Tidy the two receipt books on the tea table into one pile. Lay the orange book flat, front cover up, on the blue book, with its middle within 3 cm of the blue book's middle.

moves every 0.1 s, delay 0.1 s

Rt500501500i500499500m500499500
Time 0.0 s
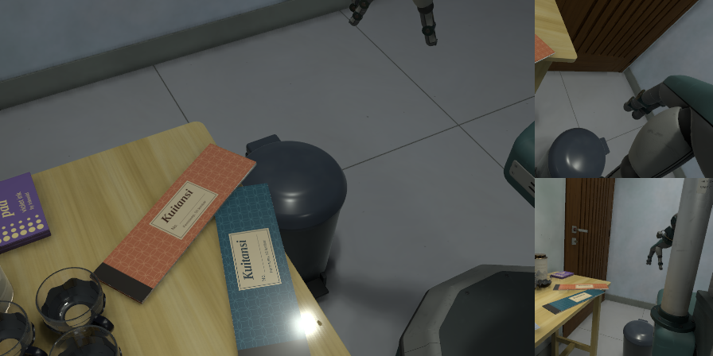C548 R543634442499600499412500548096t515488623i521606624m504606625e634532398

R498501499498502501500t500512501i500488501m500488500
R494504498496506503500t500511501i500487501
R487508496491512506500t500514501i500487501m500488500
R480512493486519510500t500513500i500488500m500488500
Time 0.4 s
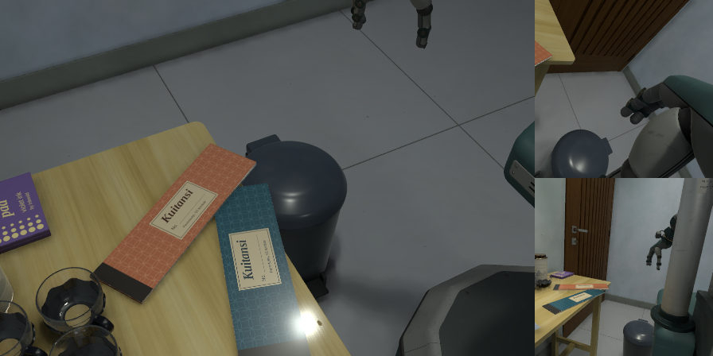C548 R540636441495600493417499556078t515500624i521592626m504595625e632532399

R476516491482523512500t500512500i500489500m500488500
R475518489480525513500t500512500i500490500m500488500
R475518488479526513500t500512500i500489500m500488500
R477519487478526513500t500510500i500488500m500488500
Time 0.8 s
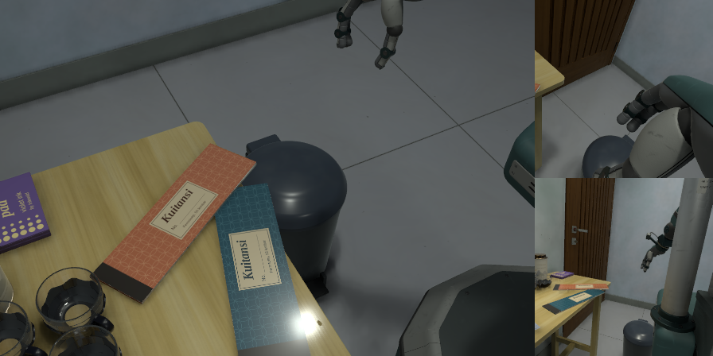C548 R529642436472592472440506580050t515515625i521579626m504580625e621532404

R479519487478525513500t500509500i500487500m500488500
R480520487477525513500t500509500i500494500m500495500
R481520486476525513500t500504500i500495500m500495500
R482521486476524512500t500503500m500496500
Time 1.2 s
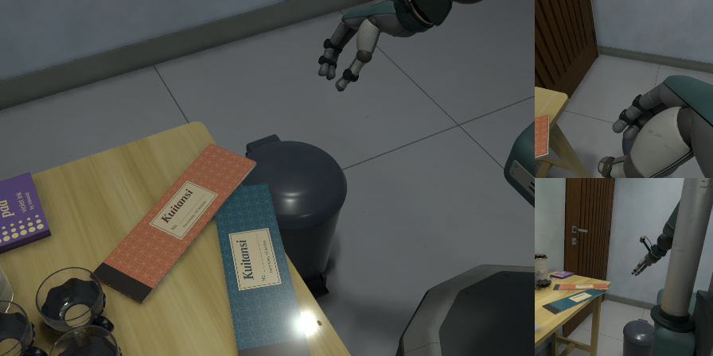C548 R521649431448576461465523591030t515524625i521568626m504570626e612534407

R483521487476524512500i500497500m500499500
R484521487475524511500t500507498i500495498m500498499
R485521487474523511500t500501500i500499500m500499500
R487521487474523510500t500501500i500501500
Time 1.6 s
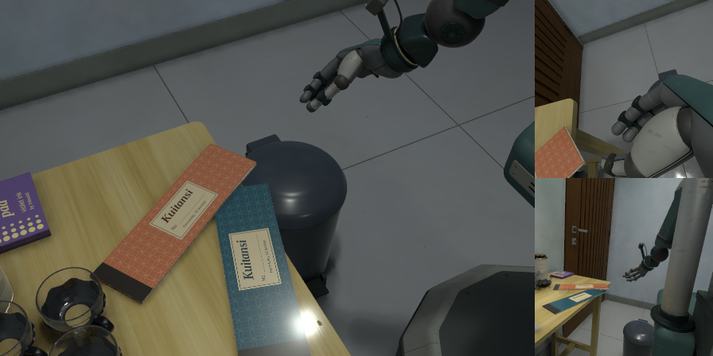C548 R512658425421548461492555583021t515529624i521563625m504567625e594540410

R488522488473523510500
R489522488473522509500
R490522488473522509500
R491521490472522508500
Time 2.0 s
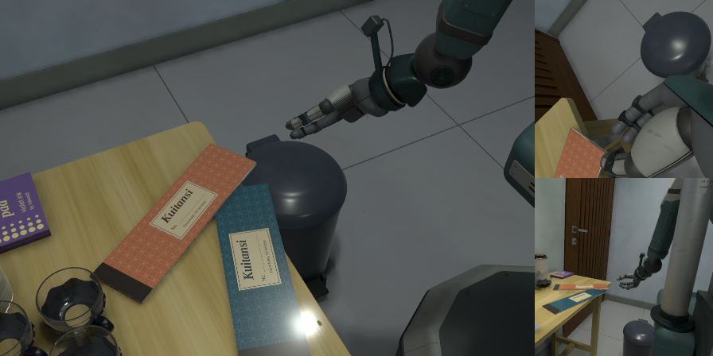C548 R507665421408526472505579561023t515527624i521565625m504566625e584545410

R492521491472521508500
R493520491473520507500
R494516493478516505500
R496511495485511503500
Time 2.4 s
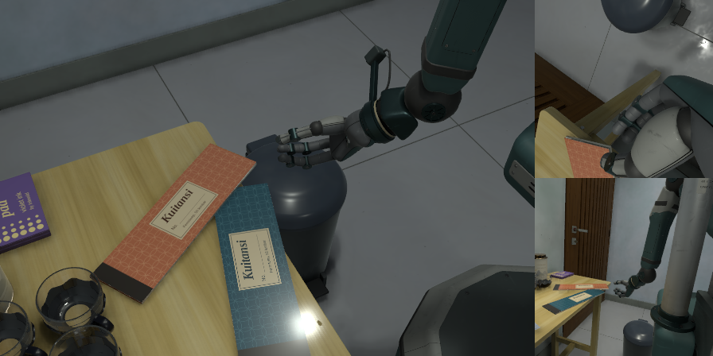C548 R503673418400508497508598521023t515527624i521565625m504566625e571555408

R498506498491506502500
R500502499496503501500
hold
hold
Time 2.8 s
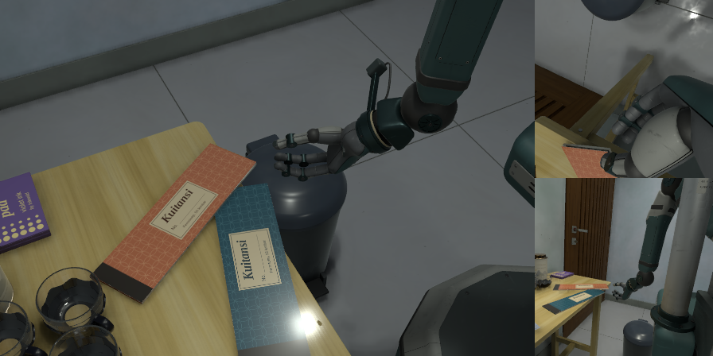C548 R503675417400507502507599512023t515527624i521565625m504566625e570557407

R498501499
R490504496500499500500
R481507493500498499500
R475507492500497499500
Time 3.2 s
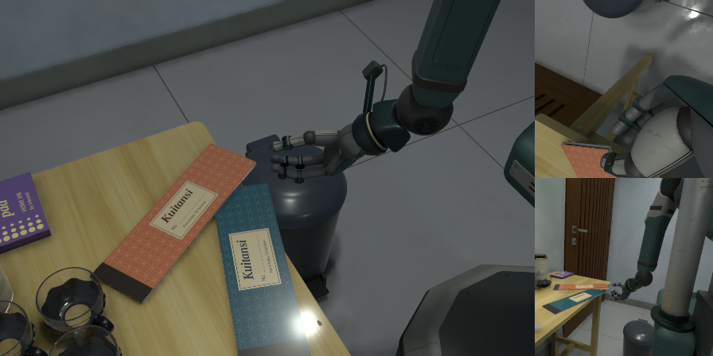C548 R499676416400507501507599512023t515527624i521565625m504566625e568558406

R473505493
R477503496500498500500
R483501498t500505500i500495500m500495500
R492499499
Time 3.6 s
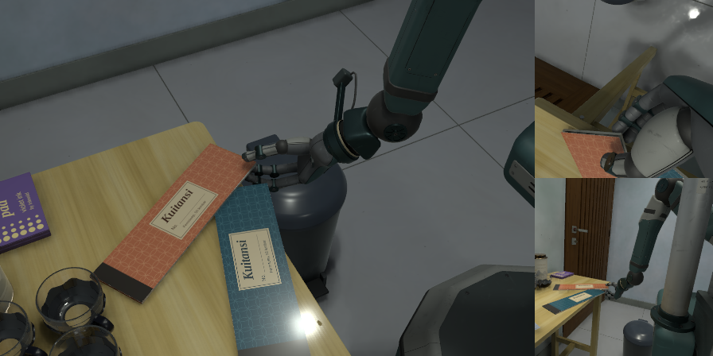C548 R490678414400507498507599513023t515528624i521565625m504566625e565561405

R498498500i500495500m500494500
R500497500t500504500i500494500m500494500
Rt500504500m500494500
R500498500t500504500i500494500m500494500
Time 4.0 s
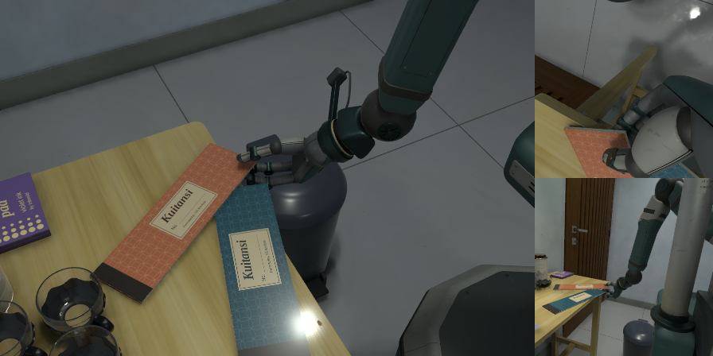C548 R489677414400507498507599513010t515533624i521559626m504558626e565561405

R500498500t500504500i500494500m500494500
R500498500t500504500i500494500m500495500
R500498500t500504500
R500493500t501507497i499494497m500497498
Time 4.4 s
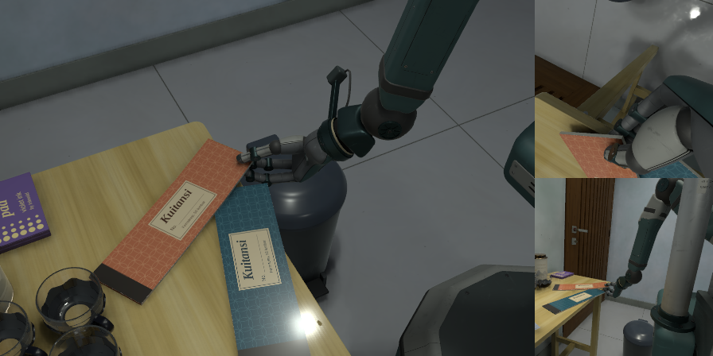C548 R488676414400507498507599513001t515536625i521553626m504553626e566561405

R500486500t502521491i499486493m500493495
R500474499t504533483i498479488m501488493
R499462498t505535482i498478488m501488493
R498450496m501487493
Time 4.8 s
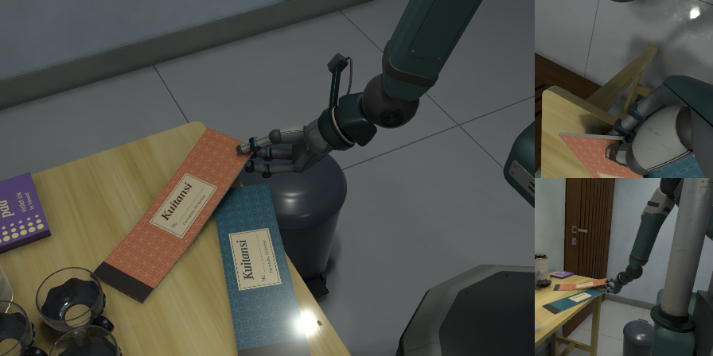C548 R488669413400507498507599513000t515538624i522551625m505552625e570556405

R497444494500499500500
R496442493
R496443492500498500500
R500446488502495500500
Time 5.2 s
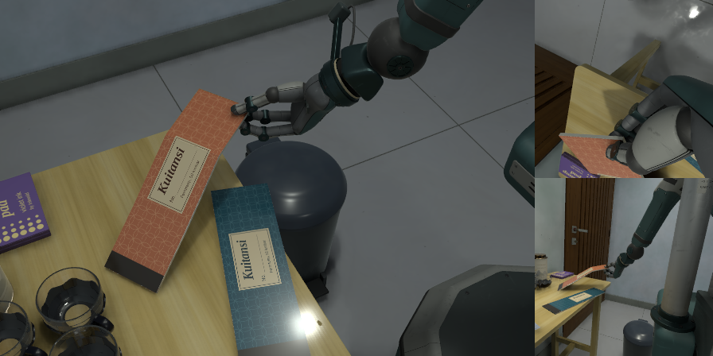C548 R487646411400508496507599512000t515539624i520551625m504552625e586543403

R504451482505492499500
R506462477509488497500
R507473474511485496500
R508481472512484496500
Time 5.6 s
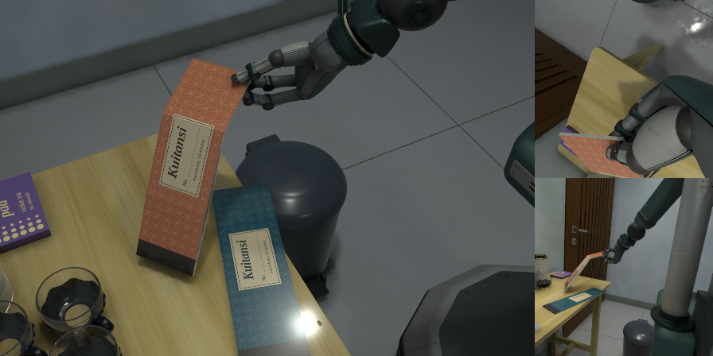C548 R489627402403513482508596525000t514539624i520551625m504552625e605535400

R509484471511483497500
R509486469511483498500
R510487467511483499500
R512488465510483499500
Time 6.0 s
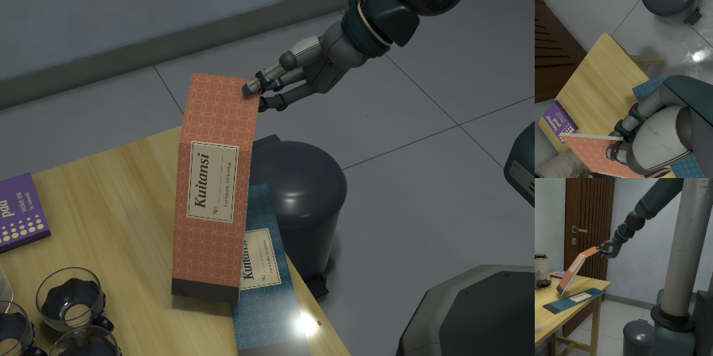C548 R493622391409520464505591540000t514539624i520551625m504552625e611534399

R513489465510483500500
R512491466509484500500
R511492469507486500500
R509494477505490501500
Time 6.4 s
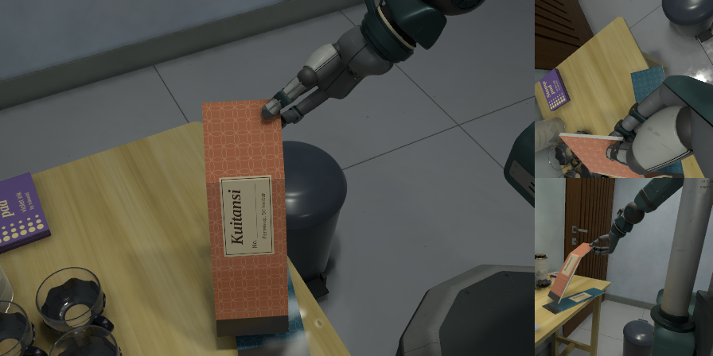C548 R498618377419527448494585552000t514539624i520551625m504552625e617533398

R506497485503494501500
R503499491501497500500
R501500496500499500500
hold
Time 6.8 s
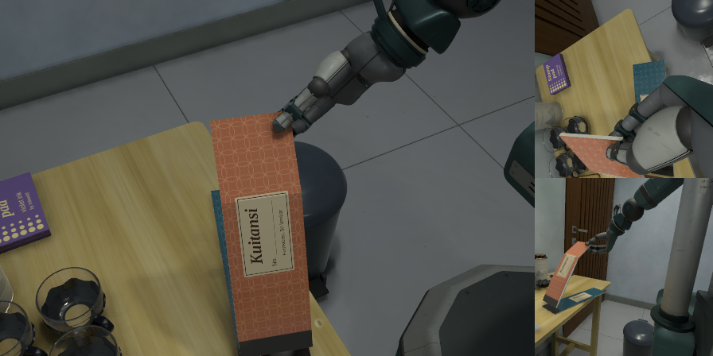C548 R501617372424529442489583555000t514539624i520551625m504552625e619532398

hold
R500504500
R500509502501499500500
R498516508502499500500
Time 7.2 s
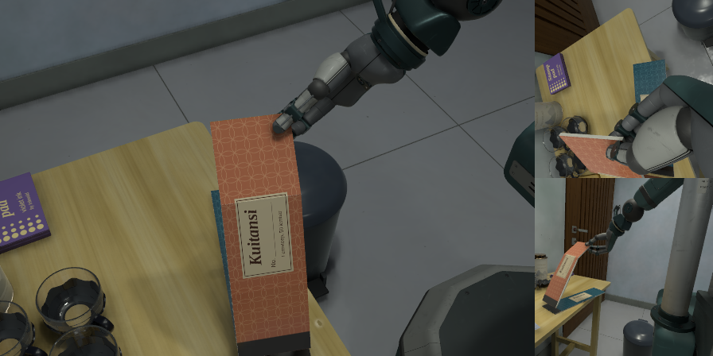C548 R501618372424528442489583555000t514539624i520551625m504552625e618532398

R497521516504500500500
R495526525506500500500
R494529533507500501500
R494533535507500502500
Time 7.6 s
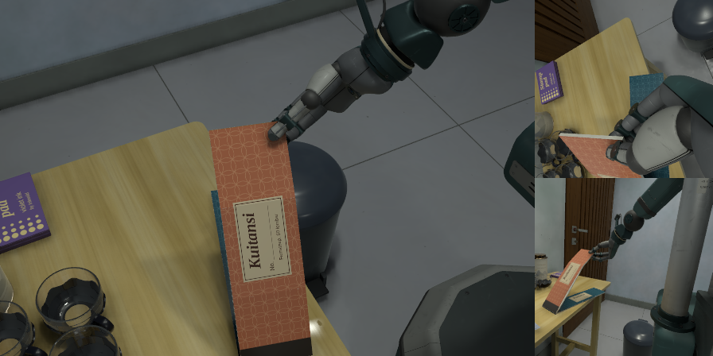C548 R499628379424532444489579561000t514539624i520551625m504552625e613533398

R494536532507500502500
R495539528506500501500t506534481i499479489
R496541525505500501500
R498541520504500501500
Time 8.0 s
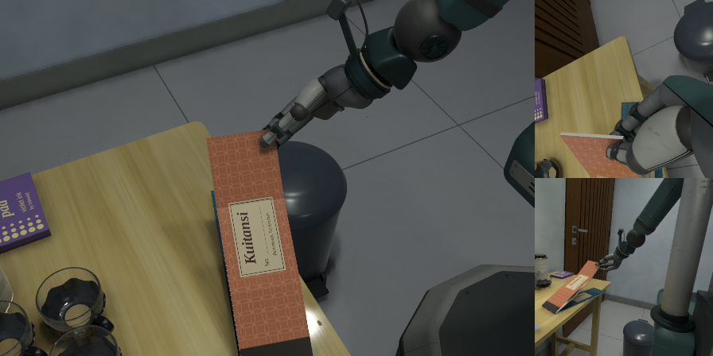C548 R496645393423536447487572568000t515539623i520552625m504552625e597538400

R498540516503500501500t504526488i499483492m501490495
R499537512502500500500t501509497i500493497m500497498
R499534509502500500500t499498500i499500500m500501500
R499529509502500500500t499496500i499502500m500503500
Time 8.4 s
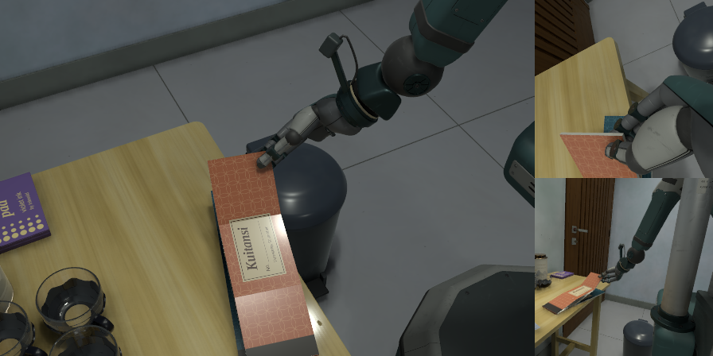C548 R495659397423538448486569571000t516539624i521553626m504552625e586544401

R499525510502500501500t499495500i499504499m500505500
R499519509502500501500t499493500i500510500m500509500
R499514507t500493500i501509499
R500507504501500500500t500498501i501505500
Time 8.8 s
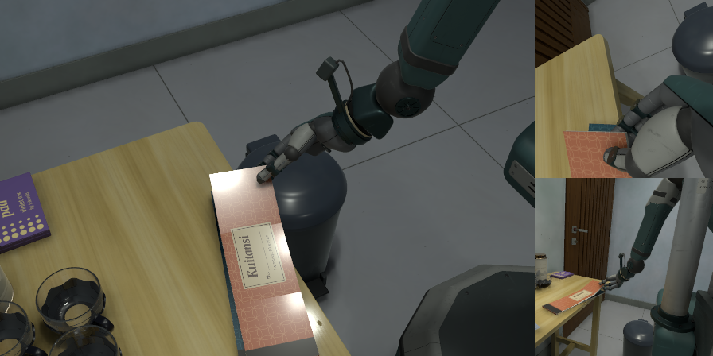C548 R495670401423538449486567573015t515531624i520562625m504560625e575551403

Ri501500500
hold
hold
Rt500501500i500499500
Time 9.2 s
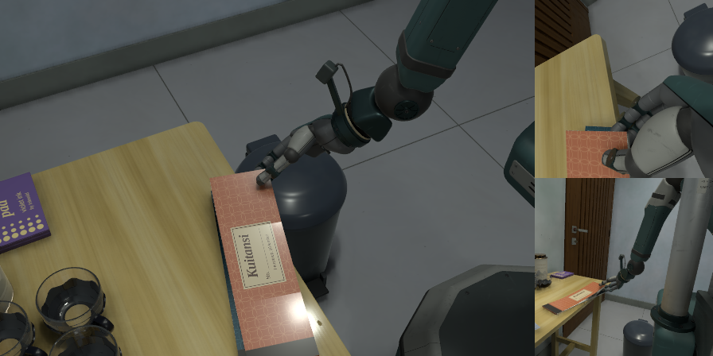C548 R495670401423539449485567573016t515531625i521563626m504562625e575551403

R500500501
R499500505500501500500
R498500509500502500500t500494500i500505500m500506500
R498499514500503500500t500482500i500517500m500516500
R499497518500504500500t500474500i500525500m500519501
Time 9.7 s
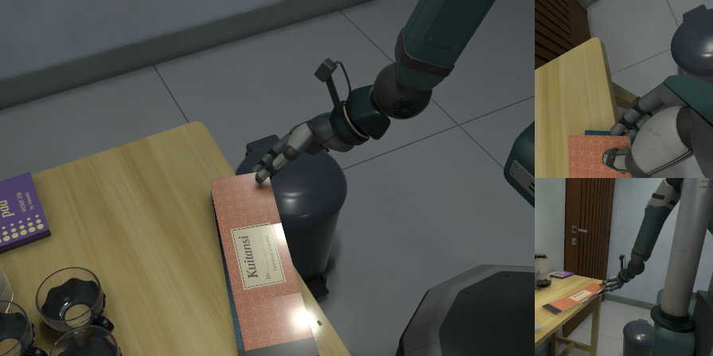C548 R494670403422539451487567573020t515529625i521564626m504565625e575552404

R504490521500505500500m500519500
R510483523500505500500m500513500
R516477523500505500500
R518475523500506500500
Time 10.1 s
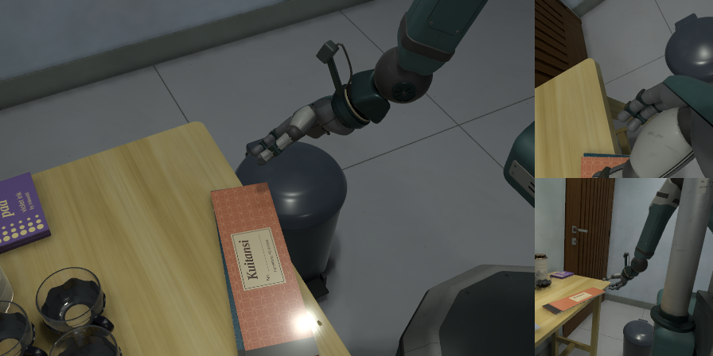C548 R497665412419539456492567574066t515506625i521587626m504587626e581547407

R515479519500505500500
R511485513500503500500
R505492507
R502497503
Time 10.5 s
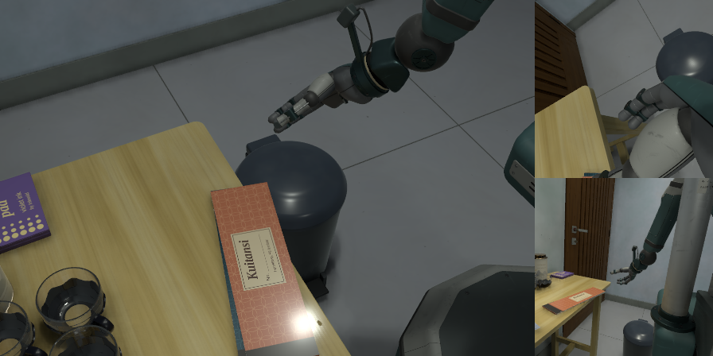C548 R502658419416539461496567574068t515505625i521588626m504588625e589542408

R500500501500500500500
hold
hold
hold
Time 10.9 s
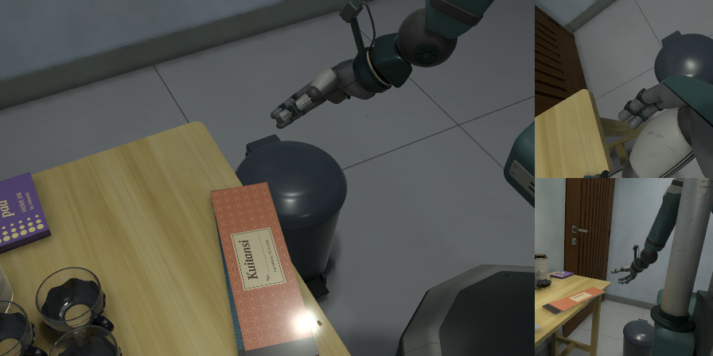C548 R502657419416539461496567574068t515505625i521588626m504588625e589542408

hold
hold
hold
hold
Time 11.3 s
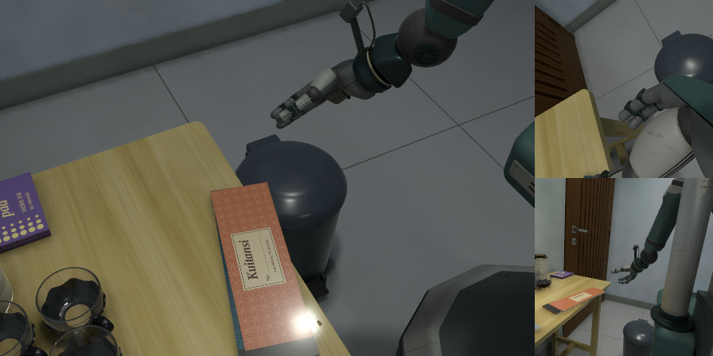C548 R502657419416539461496567574068t515505625i521588626m504588625e589542408

done
